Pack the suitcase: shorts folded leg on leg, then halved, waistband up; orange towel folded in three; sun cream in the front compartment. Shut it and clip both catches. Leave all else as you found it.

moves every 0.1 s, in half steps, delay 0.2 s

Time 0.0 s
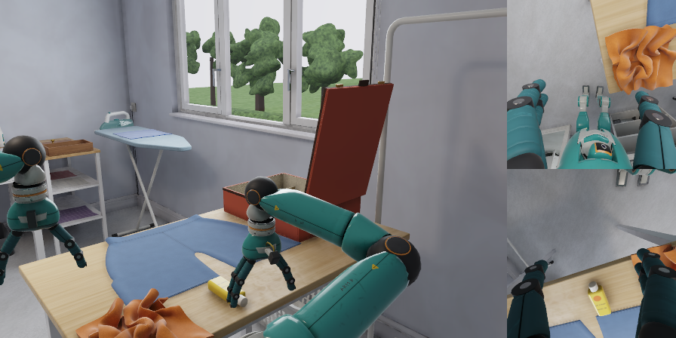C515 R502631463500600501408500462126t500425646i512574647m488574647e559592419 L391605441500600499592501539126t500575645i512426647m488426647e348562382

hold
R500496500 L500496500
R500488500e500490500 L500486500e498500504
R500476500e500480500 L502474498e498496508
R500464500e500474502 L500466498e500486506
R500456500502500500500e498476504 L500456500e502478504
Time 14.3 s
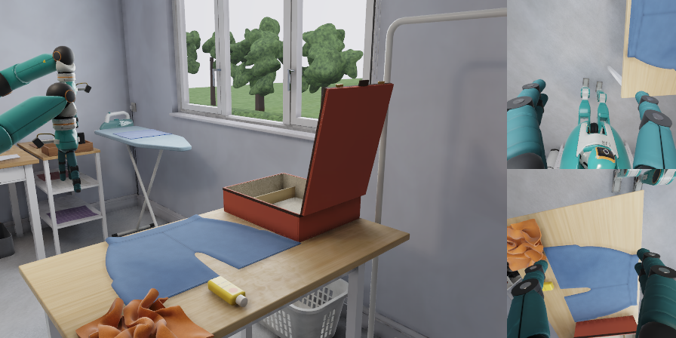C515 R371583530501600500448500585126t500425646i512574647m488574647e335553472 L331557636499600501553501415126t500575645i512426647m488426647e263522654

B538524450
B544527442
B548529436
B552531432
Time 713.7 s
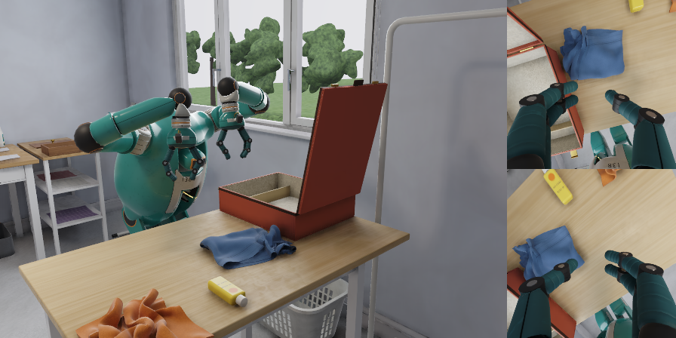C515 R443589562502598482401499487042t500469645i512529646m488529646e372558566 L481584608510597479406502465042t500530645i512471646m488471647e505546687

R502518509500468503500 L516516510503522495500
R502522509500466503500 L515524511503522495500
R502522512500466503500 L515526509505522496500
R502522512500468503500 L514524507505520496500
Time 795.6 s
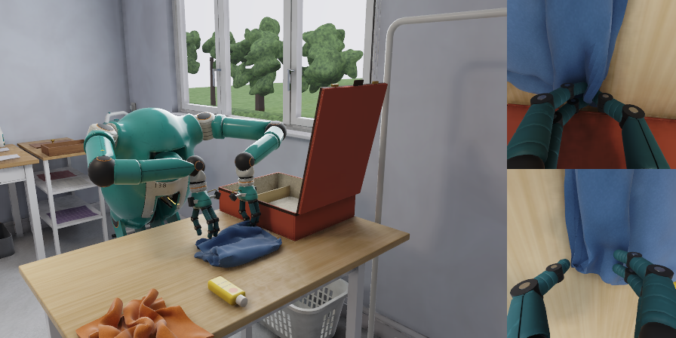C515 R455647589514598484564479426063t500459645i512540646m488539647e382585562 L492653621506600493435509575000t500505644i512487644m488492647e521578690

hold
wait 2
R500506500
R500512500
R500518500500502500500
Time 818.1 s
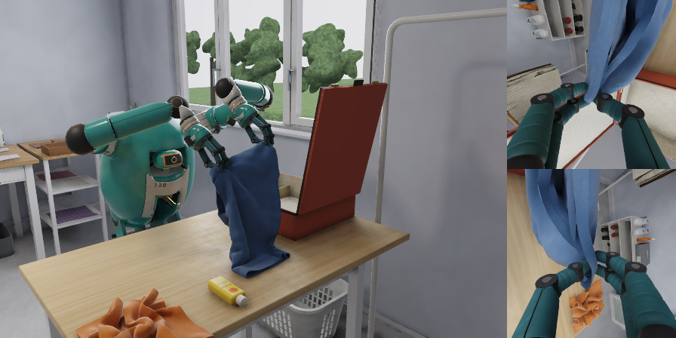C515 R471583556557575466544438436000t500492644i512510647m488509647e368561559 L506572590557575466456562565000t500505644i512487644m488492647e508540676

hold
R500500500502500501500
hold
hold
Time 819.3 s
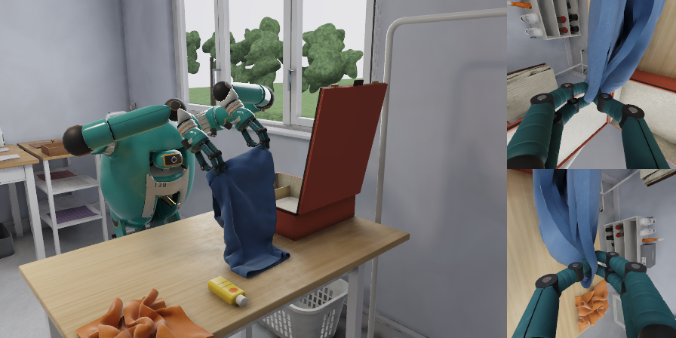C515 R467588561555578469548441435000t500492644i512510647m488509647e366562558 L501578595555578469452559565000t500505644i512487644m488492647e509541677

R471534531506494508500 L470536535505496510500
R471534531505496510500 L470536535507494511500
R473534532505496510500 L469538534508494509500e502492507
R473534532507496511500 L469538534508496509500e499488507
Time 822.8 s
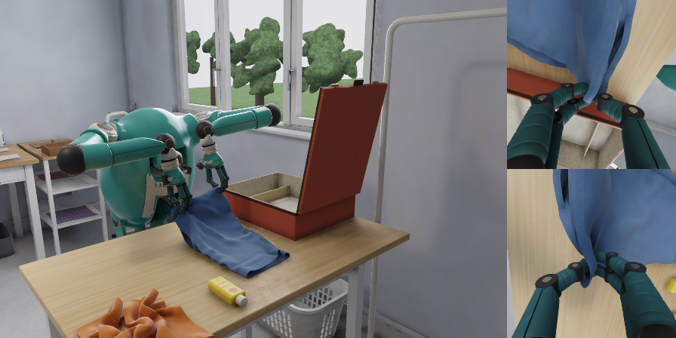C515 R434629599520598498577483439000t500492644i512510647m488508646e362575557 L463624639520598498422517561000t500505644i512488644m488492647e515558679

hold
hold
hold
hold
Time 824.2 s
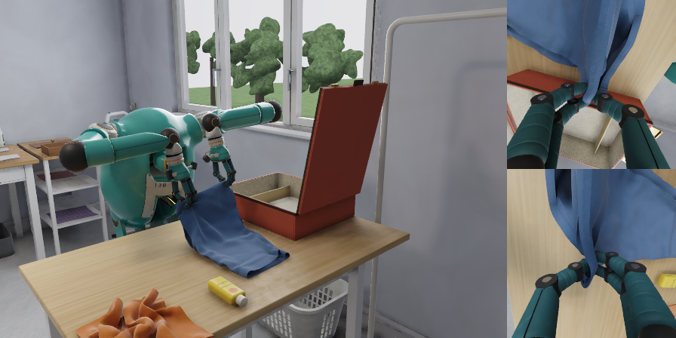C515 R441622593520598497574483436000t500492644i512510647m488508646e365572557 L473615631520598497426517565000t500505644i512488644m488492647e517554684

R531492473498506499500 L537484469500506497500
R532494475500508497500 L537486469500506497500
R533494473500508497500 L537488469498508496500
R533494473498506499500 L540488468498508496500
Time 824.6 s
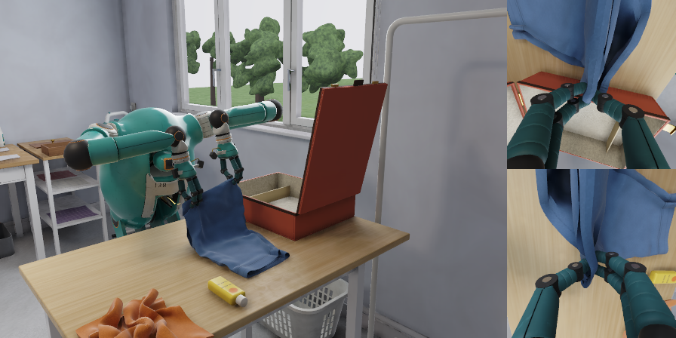C515 R448620587521598495571482432000t500492644i512510647m488508646e369572558 L481612624521598495429518568000t500505644i512488644m488492647e517554684

R535496475498506499500 L540490468500506497500e498496499
R535498475498508496500 L539492467498506499500e497494497
R533498473498508496500 L536494467497508497500
R531500473500506497500 L536498470500508497500
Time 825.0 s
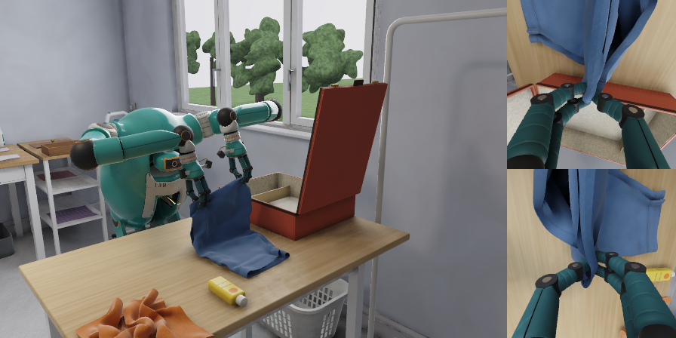C515 R455619582522597494567480428000t500492644i512510647m488508646e373572559 L490609617522597494433520571000t500505644i512488644m488492647e517554684

R529504475500506497500 L535504472500506497500
R528508477 L533510470500504497500
R526512475498504499500 L533514470500504497500
R526516475500506497500 L533520470500506497500
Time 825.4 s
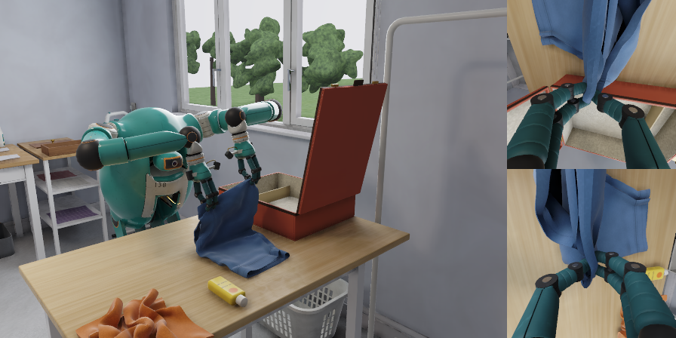C515 R461620576524597492563479426000t500492644i512509647m488508646e377572560 L496610611523597492436521574000t500505644i512488644m488492647e516555682

R525520477501506498500 L535524472
R527524478501504498500 L532530472498504499500
R527526478500504497500 L532532472500506497500
R524528478500506497500 L531534473500506497500
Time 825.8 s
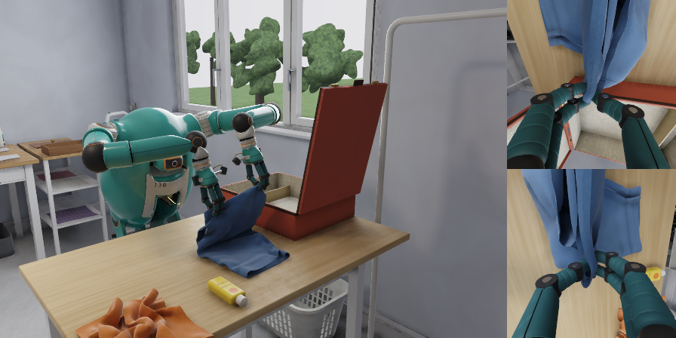C515 R468624571524597492560479423000t500492644i512509647m488508646e381575561 L504616604524597492440522577000t500505644i512488644m488492647e516559679

R522528477 L531534473500504497500
R524526478500504497500 L531534473500504497500
R524526478500506497500 L531534473500506497500
R524524478 L529532475
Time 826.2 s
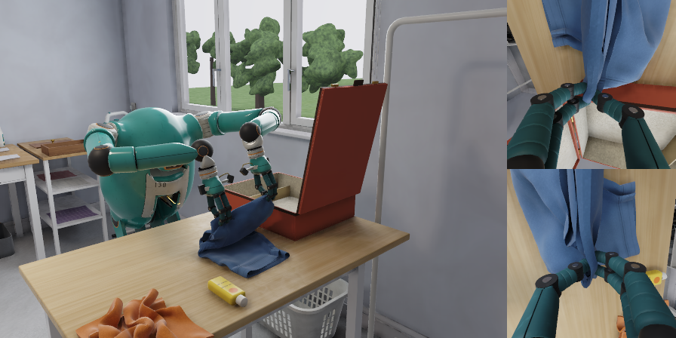C515 R473630566525596492558478421000t500492644i512509647m488508646e385578563 L510622598525596491442522579000t500505644i512488644m488492647e514563675

R523522480498504499500 L526530475498504499500
R521522481 L526530475
R521524481500502497500 L526534475500504497500
R521524478500504497500 L528534477
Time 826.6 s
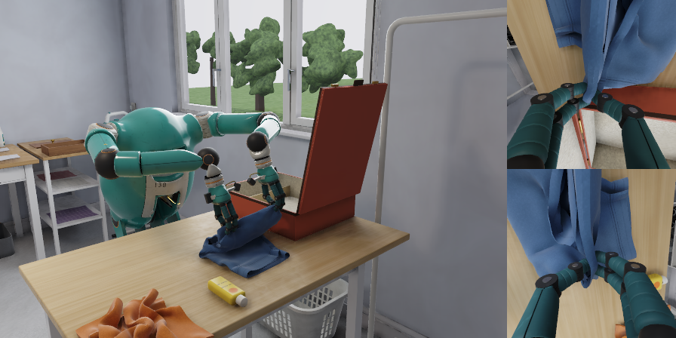C515 R478636561526596490555477419000t500492644i512509647m488508646e389581565 L517631592526596490445523581000t500505644i512488644m488492647e512568672

R520526480 L525534477498502499500
R521524481498502499500 L525536477498504499500
R520524483498504499500 L525536477500504497500
R519522484 L523532480
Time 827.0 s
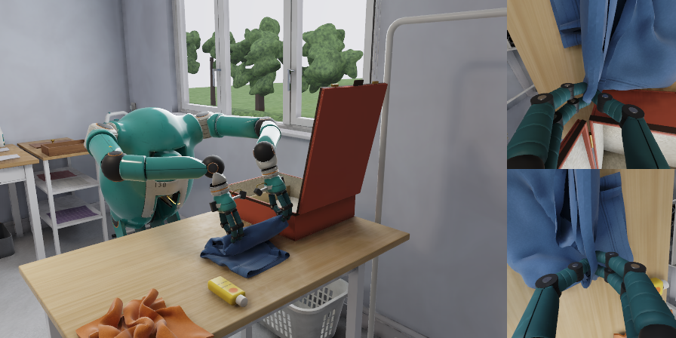C515 R483641557527596490553476418000t500492644i512509647m488508646e393584567 L523638587526596490447523582000t500505644i512488644m488492647e510573667

R515520486501502498500 L519528484498502499500
R511516491 L515522489
R506510492498502499500 L511516491498502499500
R504504495 L505508494
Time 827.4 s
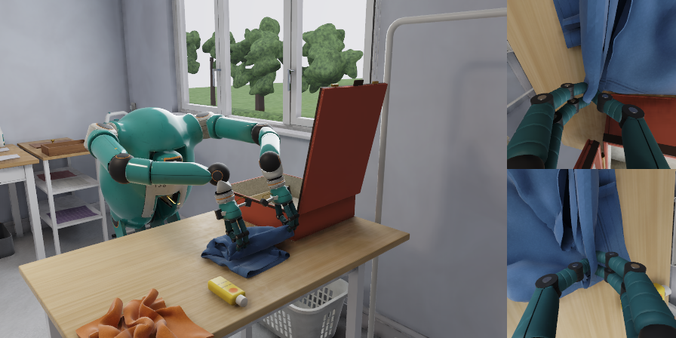C515 R486645554527596490551477417000t500492644i512509647m488508646e397586569 L527644583527596489449524582000t500505644i512488644m488492647e506577663

hold
hold
hold
hold
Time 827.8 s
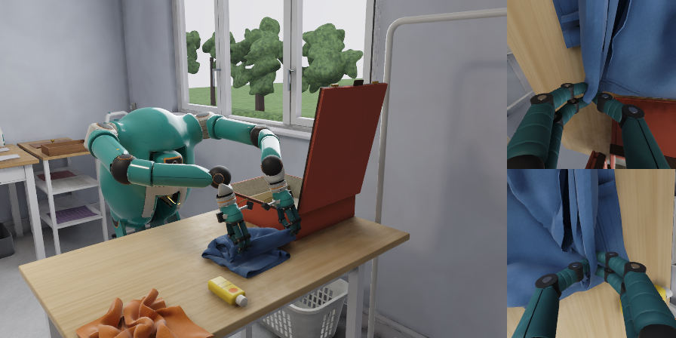C515 R487646553527596489551476417000t500492644i512509647m488508646e397586570 L528646582527596489449524583000t500505644i512488644m488492647e506578662

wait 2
R503504497 L503504497
R506508492 L505508494500498497500
R512512486500498497500 L506516492
R514514483498496496500 L509518492497498497500
R513514485 L511518491
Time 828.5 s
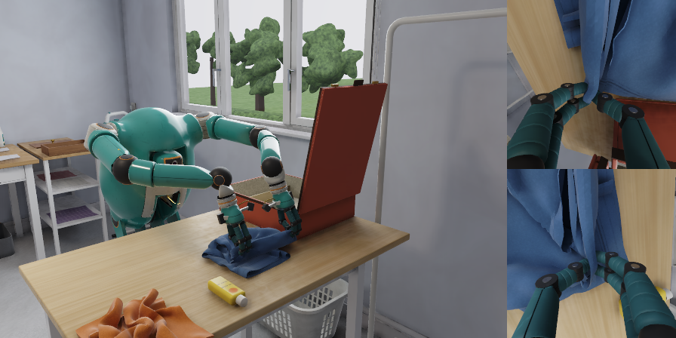C515 R489648551529595489551475418000t500492644i512509647m488508646e399587571 L529648581529595489449525582000t500505644i512488644m488492647e504579661

R512512486497498497500 L508516491498498499500
R510508488 L505512494498498499500
R506508492 L504508495
hold
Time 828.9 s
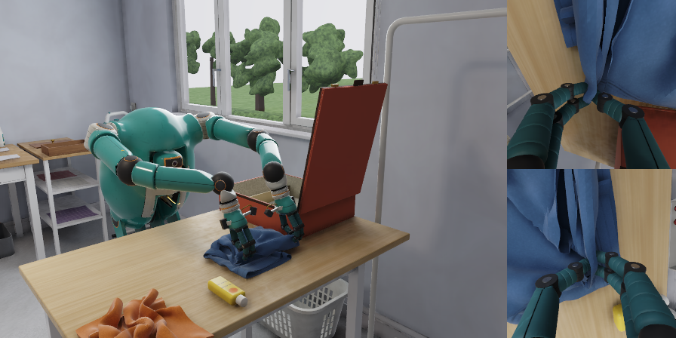C515 R491651549530595488552473419000t500492644i512509647m488508646e401588573 L530651579530595488448527581000t500505644i512488644m488492647e503581659

L501502498
hold
hold
hold
R501500496m500479489 L501498498
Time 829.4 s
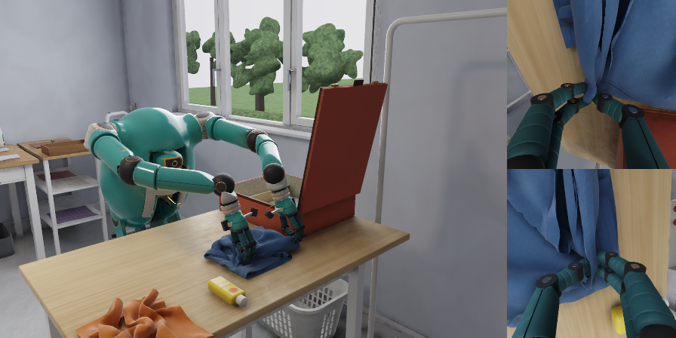C515 R491651548530595488552473419000t500492644i512509647m488508646e402588573 L530652579530595487448527581000t500505644i512488644m488492647e502582659

Rt500515491i500487493m500487493 Lt500486491i500508497m500514492
R503498497t500498498i500502498m500503498 L501498496t500504499i500498501m500498498
R504498498t500486501i500512500m500514500 Lt500517501i500491502m500486500
R504498498t500484502i500514501m500515501 L503498497t500520502i500489502m500484500
R503498497t500484502i500512501m500513501 Lt500517502m500486501
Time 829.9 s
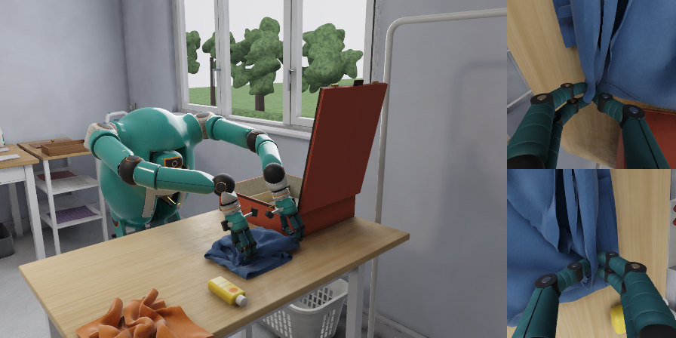C515 R491651547530595488552473419004t500490643i512511646m488510646e402588574 L531651578530595488448527581002t500507643i512486645m488491646e502581658

R503498497t500494501i500505500m500506500 L500498497t500507501i500496501m500494501
Rt500499500m500501500 L498498496t500501500m500499500
R504500498t500501500i500499500 L500498497
R503498497t500504499i500496499m500496499 L501498498
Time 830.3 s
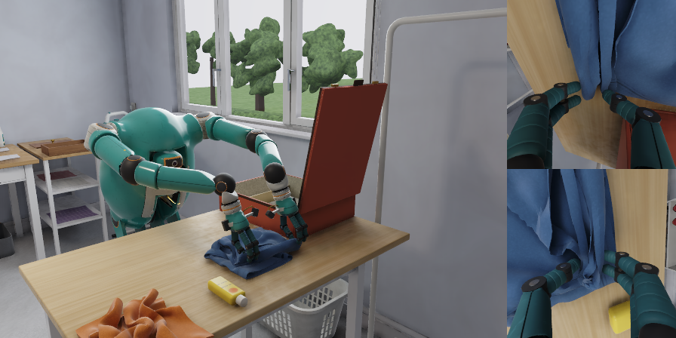C515 R492650547530595488552473419032t500474645i512523647m488524646e403588574 L531651578530595487448527581032t500525646i512477647m488476647e501581658

R501498498t500508498i500493499m500493499 L501498498
Ri500493498m500493498
Ri500496499m500496499
Rt500501500i500498500m500498500
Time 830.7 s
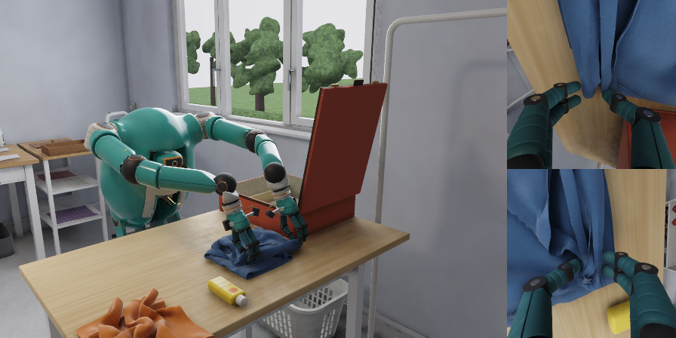C515 R493650546530595488552473419019t500481644i512518645m488518646e404588575 L531651577530595487448527581031t500525645i512477647m488477646e501581657

Rt500499501i500500501m500500501
R500498500i500501501m500501501 L500498500t500504500i500496500m500495500
R497484497498500499500t500496501i500504501m500504501 L497484497498500499500t500506500i500494500m500493500
R494464495497498500500t500492501i500509501m500509501 L494466495498498499500t500506500i500494500
R488446492496498499500t500489501i500512501m500512501 L490448497497498497500
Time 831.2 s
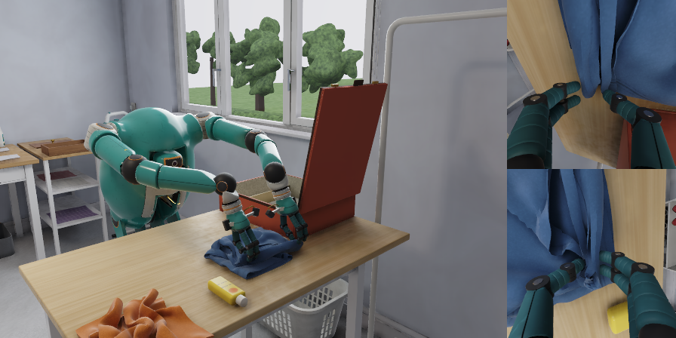C515 R492647546530594487552472419022t500479645i512519646m488519646e403587574 L531648577530594487448528581039t500529645i512473647m488472646e501580658

R487436494496498499500i500510500 L486438498496498499500
R486438498497496500500t500495500m500506500 L483436504496496502500
R482444509499494504500 L478440510499496504500
R472448521501494508500 L469446524501494508500
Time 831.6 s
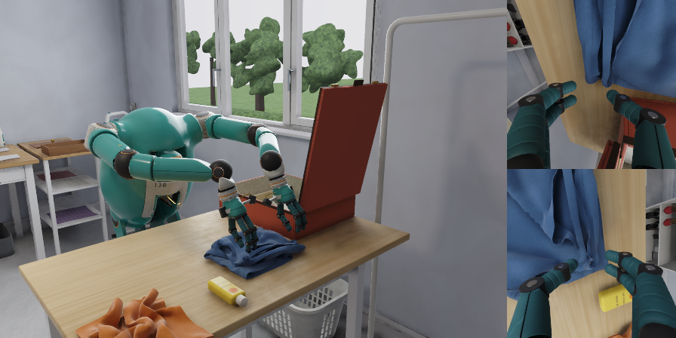C515 R490636545531594485553470421042t500470646i512529647m488529647e399581570 L528637577531594485447530579044t500531645i512470647m488470646e504573660

R463450534501494511500 L459448536501492511500
R455458543499494510500 L453458546501492511500
R451472548499494510500 L452468551499494510500
R453486546501494511500 L452486551499496510500
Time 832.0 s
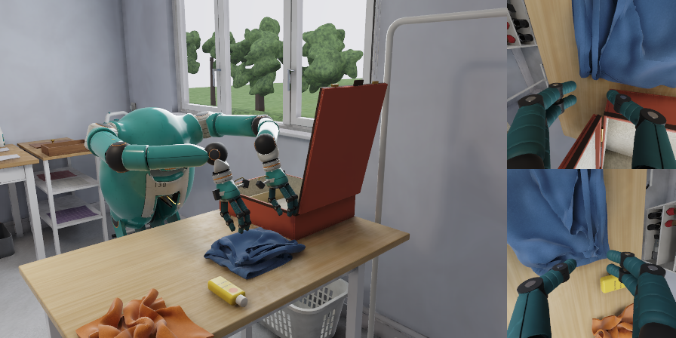C515 R480624553525596486560473424044t500469645i512530646m488530647e393574566 L518625586525596486440526576044t500531645i512470647m488470646e509566667

R455496546499496510500 L454498548499498510500
R453504546498500509500 L456506549499498510500
R451508548498500509500 L457510550499498510500
R455510546501500508500 L460516547498500509500
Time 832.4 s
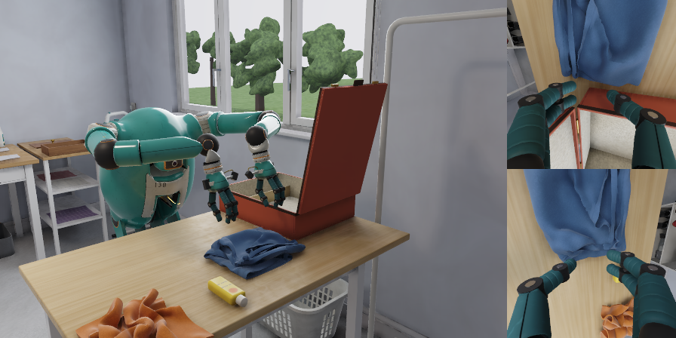C515 R471623562520597485562476426044t500469645i512530646m488530647e386572563 L509624595520597486437524574044t500531645i512470647m488470646e515565677

R461514540501500508500 L462518541499500507500
R470514529 L471518531500500506500
R479512522499500504500 L481516523499500504500
R490506512 L490508512
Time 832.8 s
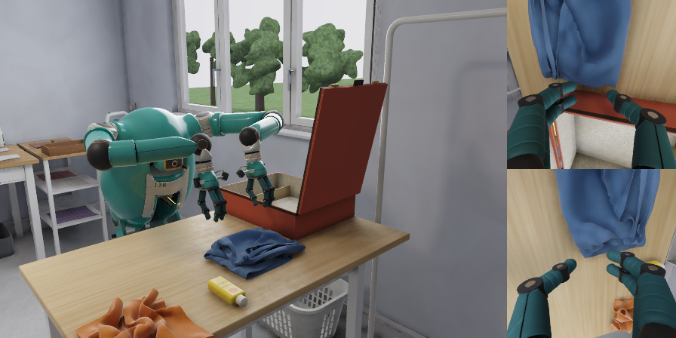C515 R462626572515598484564478426044t500469645i512530646m488530647e382573561 L500628605515598484436521574044t500531645i512470647m488470646e519566684

hold
R500500500
hold
R501502498 L500502500
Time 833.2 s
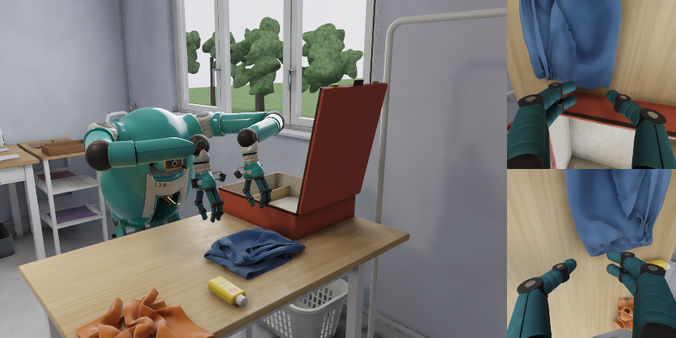C515 R461627573514598484564479426044t500469645i512530646m488530647e382573561 L500628606514598484436521574044t500531645i512470647m488470646e519567685

R503508500500498500500 L499510504500498500500
R504518501500496500500 L495520509500496500500
R506530500500492500500 L493530515500494500500
R507538501498490499500 L491536516500492500500
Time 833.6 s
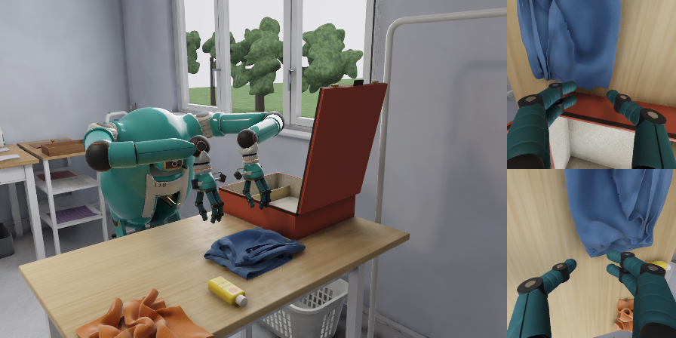C515 R461629573514598484565479427044t500469645i512530646m488530647e382574561 L499630607514598484435521573044t500531645i512470647m488470646e519568685

R507540501500490497500 L493540515498490499500e502512501
R506542500500490497500 L492542512498490499500
R504544498498492499500 L495542509500492500500
R505542497498494499500 L498542506500494500500
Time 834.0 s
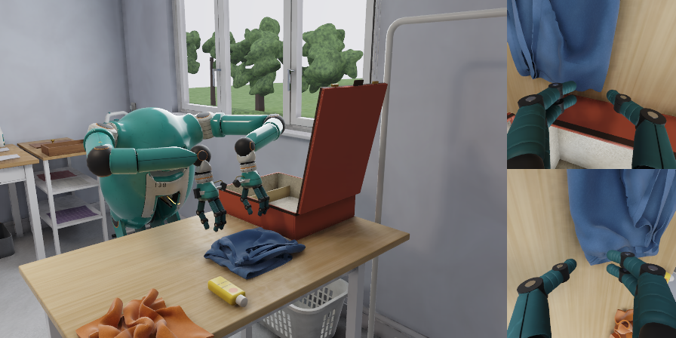C515 R463639573516598485571478433044t500469645i512530646m488530647e382579562 L497640610516598485429522567044t500531645i512470647m488470646e520571686

R503542497500496500500 L502544501
R503542497 L501544498500498500500
R503540497 L501540498
R501534498 L503534497
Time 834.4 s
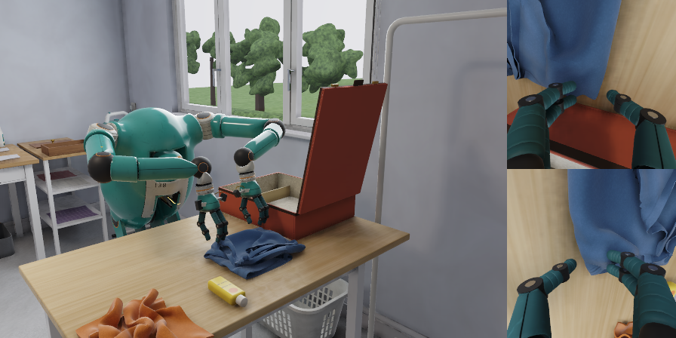C515 R464648572516598485572478435044t500469645i512530646m488530647e383584562 L497650611516598485428522566044t500531645i512470647m488470646e520576686

R501524498 L504526495
R500518500 L503518497
R500510500
hold
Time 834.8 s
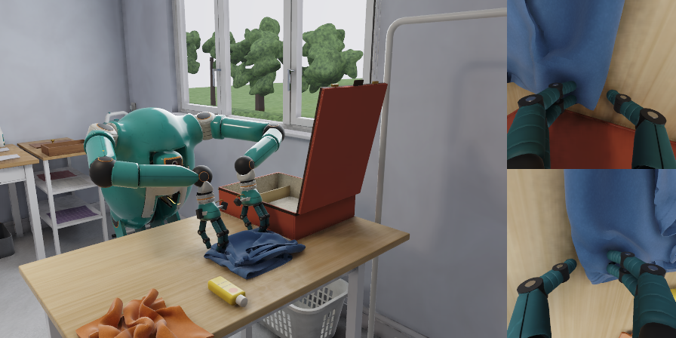C515 R464653572516597485572478435044t500469645i512530646m488530647e383587563 L498655610516598485428522566044t500531645i512470647m488470646e519579685

hold
R498496499 L498496499
R497494497 L495494496
R497494495 L491494492498500499500
R495496493 L489496491
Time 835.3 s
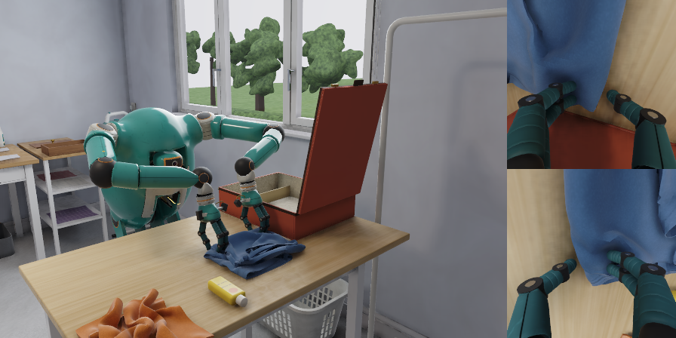C515 R464653571517597485572478435044t500469645i512530646m488530647e383587563 L497654610516598485428522566044t500531645i512470647m488470646e519579684

R495500493 L489500491
R497504495 L491504492
R497506495 L495506493
R498506496 L497506495
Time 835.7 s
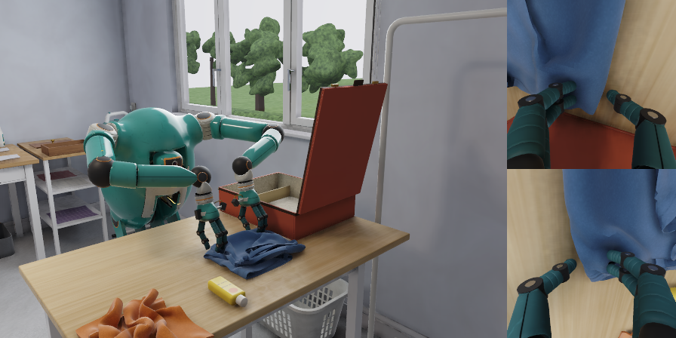C515 R463653570517597485572478435044t500469645i512530646m488530647e381586562 L495654608517597485428523565044t500531645i512470647m488470646e518580682

hold
hold
hold
Rt500505500i500495500m500495500 Lt500495500i500505500m500505500
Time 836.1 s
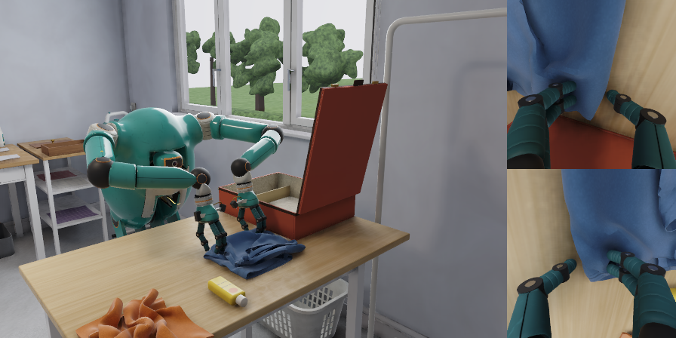C515 R463653569517597485572478435043t500469645i512530646m488530647e381587562 L495655607517597485428523565044t500531645i512470647m488470646e518580681

hold
Rt500505500m500495500 Lt500495500i500505500
Rt500505500i500495500m500495500 Lt500495500i500506500m500505500
Rt500505500i500495500m500495500 L499504502t500495500i500506500
Rt500505500i500495500m500494500 L500506500t500495500i500506500m500505500
